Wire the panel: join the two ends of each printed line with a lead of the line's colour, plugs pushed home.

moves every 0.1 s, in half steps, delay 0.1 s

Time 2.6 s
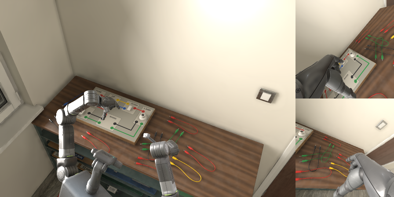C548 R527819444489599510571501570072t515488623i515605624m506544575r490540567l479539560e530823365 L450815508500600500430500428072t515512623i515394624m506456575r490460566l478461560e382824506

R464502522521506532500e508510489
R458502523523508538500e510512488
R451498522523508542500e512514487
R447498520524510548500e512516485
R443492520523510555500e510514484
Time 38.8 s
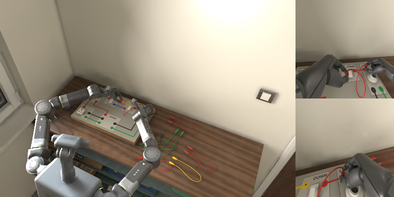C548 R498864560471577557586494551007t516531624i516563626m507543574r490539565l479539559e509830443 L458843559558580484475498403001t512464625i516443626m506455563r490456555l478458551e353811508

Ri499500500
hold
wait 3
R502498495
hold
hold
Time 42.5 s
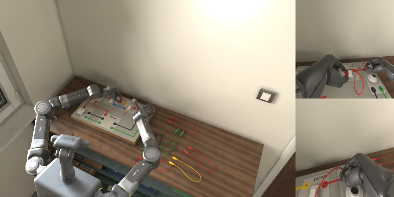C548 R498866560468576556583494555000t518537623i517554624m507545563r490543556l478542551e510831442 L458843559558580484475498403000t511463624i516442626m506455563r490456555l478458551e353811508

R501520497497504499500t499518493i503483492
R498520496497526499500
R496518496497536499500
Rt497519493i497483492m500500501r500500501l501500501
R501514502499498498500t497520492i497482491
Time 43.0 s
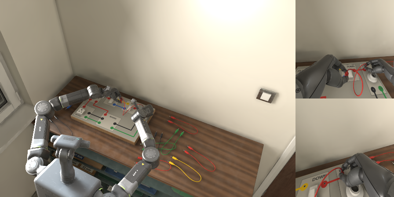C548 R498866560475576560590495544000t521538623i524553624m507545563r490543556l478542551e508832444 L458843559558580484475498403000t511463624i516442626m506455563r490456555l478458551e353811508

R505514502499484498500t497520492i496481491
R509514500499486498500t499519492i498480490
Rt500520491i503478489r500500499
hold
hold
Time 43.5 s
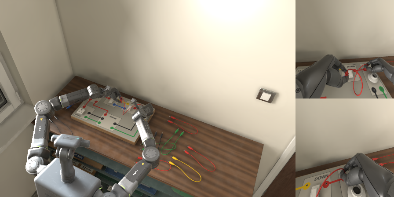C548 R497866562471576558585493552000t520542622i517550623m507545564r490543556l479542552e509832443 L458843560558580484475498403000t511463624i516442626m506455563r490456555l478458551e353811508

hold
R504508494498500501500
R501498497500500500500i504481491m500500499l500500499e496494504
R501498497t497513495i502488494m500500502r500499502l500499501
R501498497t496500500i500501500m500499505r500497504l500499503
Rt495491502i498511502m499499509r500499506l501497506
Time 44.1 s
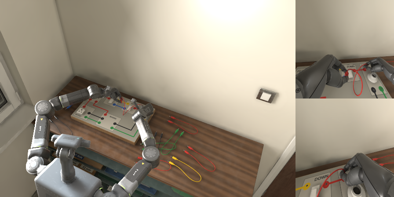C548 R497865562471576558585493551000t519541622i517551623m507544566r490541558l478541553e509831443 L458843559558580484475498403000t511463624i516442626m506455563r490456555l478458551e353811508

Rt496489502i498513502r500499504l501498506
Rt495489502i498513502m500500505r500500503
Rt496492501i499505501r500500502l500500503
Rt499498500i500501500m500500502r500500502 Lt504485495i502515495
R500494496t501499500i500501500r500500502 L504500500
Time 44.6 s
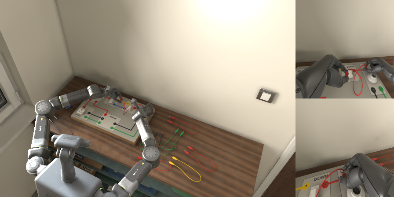C548 R498866562471576558586493551011t514528625i515564626m506544574r490541564l479539559e509831443 L458843559558580484475498403000t511463624i516442626m506455563r490456555l478458551e353811508

R504484489r500500502 L527502509498500501500
R507470483 L555508521497500499500e572508504
R511456477 L582520530497500499500
R514442470 L591534535496500497500
R511426459 L582548530t504482494i503518494
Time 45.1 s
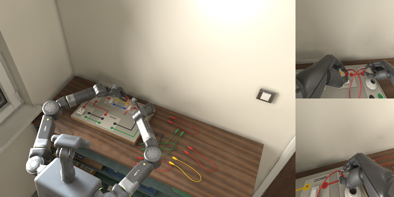C548 R499858558471576558586493551011t515528625i515565625m506544575r490541566l479539560e512827440 L471847565558579482475496403000t511463624i516442626m506455563r490456555l478458551e369814508

R505418444e535458462 L564560524t505479492i504521492
R500422420e548458444 L539566516499498498500t505477490i504523490
R500442402e554464433 L520560508t506474489i504526488
R502460396 L505538502t507477491i501524490
R500472406 L501516497t508486496i499515495m500500499
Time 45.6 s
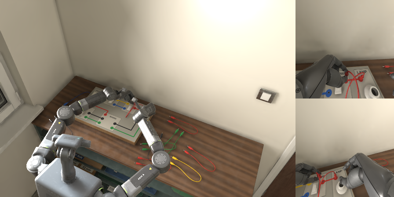C548 R500843540471576559586492551011t515528625i515565625m506544575r490541566l479539560e523819426 L481860569559579481475495403000t508462623i517443626m506455563r490456555l478458551e382824507

R500486437 Lt510487496i501514495
hold
Lt506485495
hold
hold
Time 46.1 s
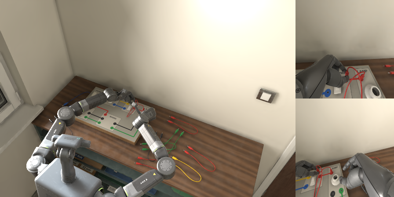C548 R500841532471576558585493551011t515528625i515565625m506544575r490541566l479539560e527818420 L481861569559579481476495403000t514463624i516442627m506455562r490456555l478458551e382824507

L498496496
hold
R496498500 L496496497t502485495
R496498500
L496496497
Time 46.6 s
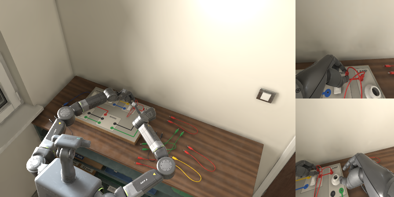C548 R500841532471576558585493551011t515528625i515565625m506544575r490541566l479539560e527818421 L481861569559579481476495403000t513463624i516442627m506455562r490456555l478458551e381824507

hold
hold
L496506496508500494500
L495514494513500491500
L492518493513500491500
L496512496508500494500
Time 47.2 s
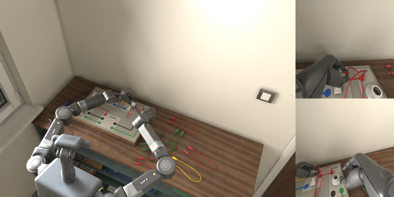C548 R500841532471576558585493551011t515528625i515565625m506544575r490541566l479539560e527818421 L480863569562577486475502403000t513463624i516442627m506455562r490456555l478458551e377824509

L498510496
L500510496
L498508496t502485495
L499508498
hold
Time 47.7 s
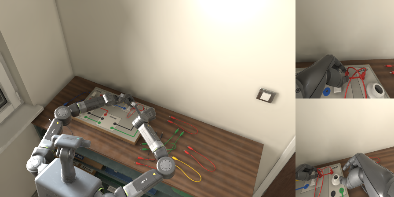C548 R500841532471576558585493551011t515528625i515565625m506544575r490541566l479539560e527818421 L480866568563576487476504403000t512463624i516442627m506455562r490456555l478458551e376826509

hold
hold
hold
hold
L497510495500486500500
L496520493500474500500t502484494i503517494e509472496
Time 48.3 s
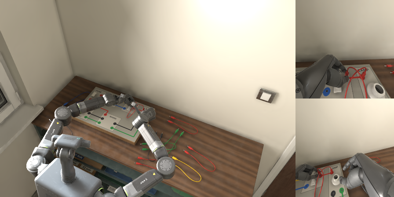C548 R500841532471576558585493551011t515528625i515565625m506544575r490541566l479539560e527818421 L480866569564576488478504403000t513463624i516442627m506455562r490456555l478458551e376825509

L497522495500490500500t502481493i504520492e508488498
L499520498500518500500t502479492i504523491
L498518505498536501500t502476490i503525489
L498518505499542503500t503474488i502527487
L500518504499542503500t503472487i502530485
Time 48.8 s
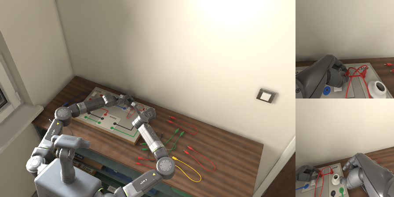C548 R499841532471576558585493551011t515528625i515565625m506544575r490541566l479539560e527818421 L480868569562576482468504405000t512462624i518442627m506455562r490456555l478458551e377829509

L501518502501538502500t504472487
L500518500500526500500
hold
hold
hold
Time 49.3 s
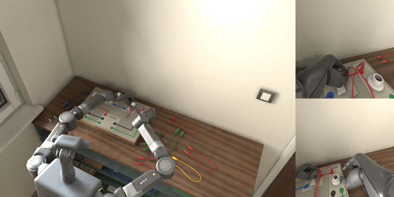C548 R500841532471576558585493551011t515528625i515565625m506544575r490541566l479539560e527819421 L480868569559576471451505413000t512462624i517442626m506455562r490456555l478458551e383835508

L498518496499492503500
L497520495499484503500
L496522493499474503500
L497522490499468503500
L497522490499464503500e485448501
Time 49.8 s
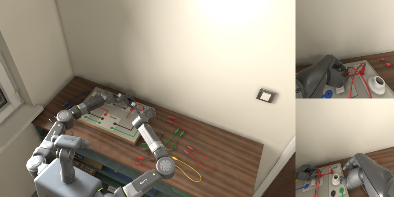C548 R500841532471576558585493551011t515528625i515565625m506544575r490541566l479539560e527819421 L480868569562576480464505407000t512462624i518442626m506455562r490456555l478458551e377831509

L499522489499462503500
L499524489497462504500
L499522489497464504500
L498518492499476503500
hold
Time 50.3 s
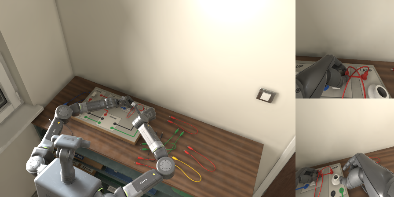C548 R500842532471576558585493551011t515528625i515565625m506544575r490541566l479539560e527818421 L480869568565576498492504400000t512461623i518441627m506455562r490456555l478458551e378819508

Lt505474488i504531485
hold
hold
L498506496498500501500
L498498496500500500500t504480492i503524490
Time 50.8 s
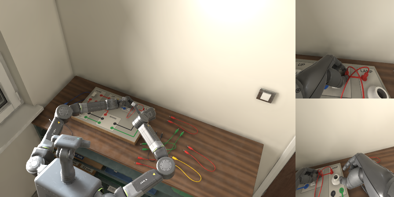C548 R500841532471576558585493551011t515528625i515565625m506544575r490541566l479539560e527818421 L480869568565576498492504400000t512461623i517441627m506455562r490456555l478458551e378819507

L498496496t502493498i501509498
Lt501500500i500499500
Lt501501500
Lt500502500i500499500
Lt500502500i500499500
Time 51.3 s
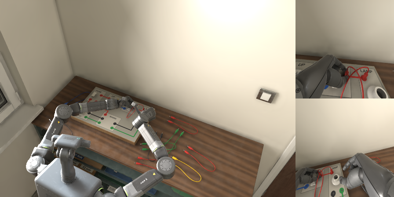C548 R500841532471576558585493551011t515528625i515565625m506544575r490541566l479539560e527818421 L480869568565576498492504400002t511463623i517438627m506455562r490456555l478458551e378818507

Lt501506500i500495499m500500502r500501501l500501501
Lt502507501i499496498m500503504r501503503l500500503
Lt503504501i499498499m500500505r500501505l501502505
Li499501499m500500506r500503505l500501503
R500496496t500498500i500502500 L496496497t501504500i499499500m500500507r500501507l501502505
R504484487t500493500i500508500 L486484498t501509500i499493500
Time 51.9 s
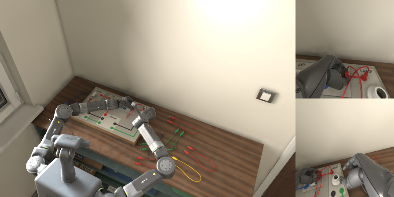C548 R500841532471576558585493551012t515528625i515565625m506544575r490541566l479539560e527818421 L480869568565576498492504400009t514469624i516435626m506456569r490460561l478460555e378818507

R510468475 L474470497t501510500i500492500
R517448462 L459452498i500494500m500500502l500500502e462470501
R519440457 L449442496t500503500r500500501l500500501e453464499
R513456469 L441432498e445460497
R504480485500498500500t500502500i500497500 L443428497501502502500t500495500i500504500
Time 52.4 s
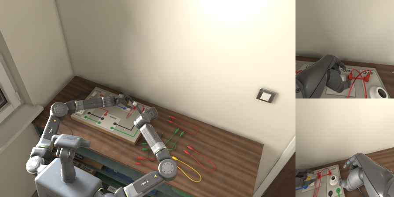C548 R503832525471576559585493551022t515521625i515573625m506544575r490541566l479539560e530814414 L472860568565576499493505400022t515479624i515427626m506457574r490460566l478461560e368811508

R491508496498484501500t500507499i500495499m500500499 L458434496502510513500t500494500i500506500
R483518497496470502500t500502500i500498500 L480442492503518523500i500506500
R479528495496460502500i500499500e512522485 L492452479505522531500i500504499
R479526493497458504500e511520486 L492460470508524534500t501489498i501512497m500500499r500500498l500500499
R478526491497458504500 L485466465510524533500t500499500i500502500m500500501r499500500l501500500
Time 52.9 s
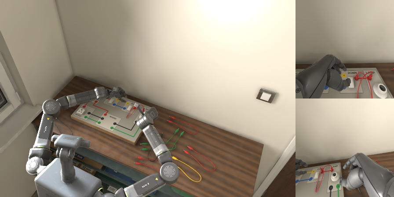C548 R500835524460577550574495567018t515524624i515570625m506544574r490541566l479539560e532818411 L465847566553584494481505402013t515473624i516434625m507457574r490460566l478461560e364804506

R476522492499462503500m500500501 L481470462510524533500t501492498i501508498m500500499r500500499l501500499
R483516493498474501500 L478478460510524533500t499504501i499495501m500500501r500500501l500500501
R492506497 L479480459513524534500
L479484459514524533500
L480486456515524530500e499470485
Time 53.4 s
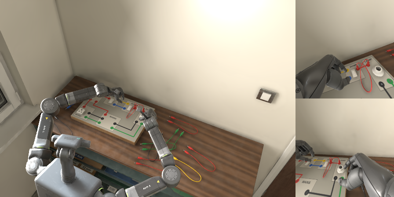C548 R496839522449576539558497582018t515524625i515570625m506544574r490541566l479539560e533821410 L459841557527596495461506408010t515471624i515436625m507457574r490460566l478461560e364798503

L478488455517524529500
L478488455519522529500
L478490455519522529500
L478492457518520527500
L483496471513514518500
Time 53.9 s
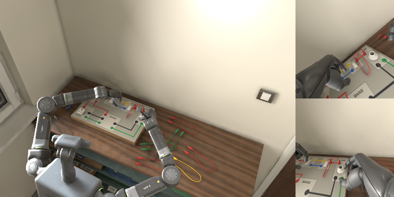C548 R496839522449576539558497581018t515524625i515570625m506544574r490541566l479539560e533821410 L454839548504600507443508419011t515472624i515435625m507457574r490460566l478461560e361791499

hold
L496498497501502502500
hold
hold
hold
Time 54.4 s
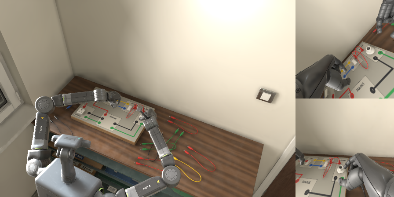C548 R496839522449576539558497581018t515524625i515570625m506544574r490541566l479539560e533821410 L452839545498599511438508422011t515472624i515435625m507457574r490460566l478461560e361790499

hold
hold
L500500500
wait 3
B500500501
B502503508
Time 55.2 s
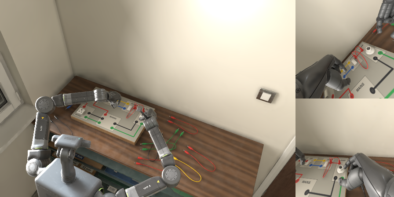C548 R496839522449576539558497581018t515524625i515570625m506544574r490541566l479539560e533821411 L452839545498599511438508422011t515472624i515435625m507457574r490460566l478461560e361790499

B506507520
B510513536
B514518550
B516523562
B519526570
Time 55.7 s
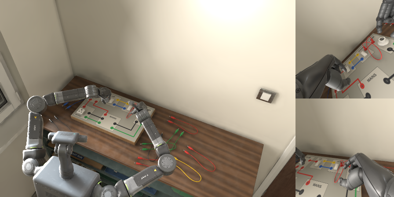C548 R473839542444576532546497589018t515524625i515570625m506544574r490541566l479539560e525821436 L427839559497599511450508414011t515472624i515435625m507457574r490460566l478461560e343790500

B520528575
B520529578
L498498496 B519528577
B519526572
B517523564
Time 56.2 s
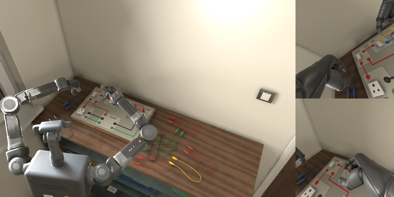C548 R421839570438577516521497598018t515524625i515570625m506544574r490541566l479539560e499821482 L372839574494599510474508404011t515472624i515435625m507457574r490460566l478461560e306790495

B514520553
B511515540
B507509525
hold
hold
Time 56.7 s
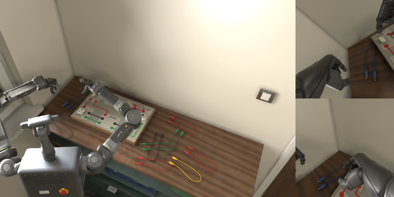C548 R394839579436577508509497600018t515524625i515570625m506544574r490541566l479539560e483821501 L344839576494599509487508401011t515472624i515435625m507457574r490460566l478461560e290790490

hold
hold
hold
hold
hold
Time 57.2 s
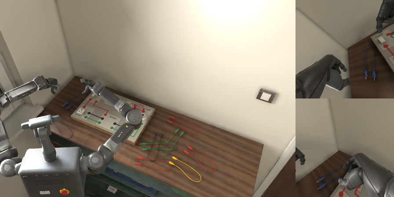C548 R395839579436576508509497600018t515524625i515570625m506544574r490541566l479539560e483821500 L345839576493599509486508401011t515472624i515435625m507457574r490460566l478461560e290790490

hold
hold
hold
hold
R493500490500488500500 L502504477504508512500
R487504484498476501500 L504512453505516524500
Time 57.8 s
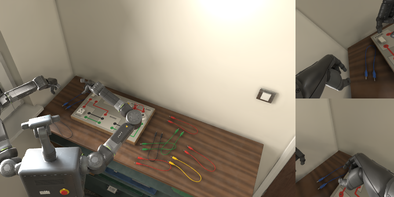C548 R395839578436576508509497600018t515524625i515570625m506544574r490541566l479539560e483822500 L345839576493599509486508401011t515472624i515435625m507457574r490460566l478461560e290790490

R483510479497468499500 L504518437507522532500
R484512481497466499500 L505520439507522532500
R486518485497466499500 L504526442509524531500e497480481
R487520488498468501500 L503530445512524532500
R491526491497472499500 L504536446513522531500
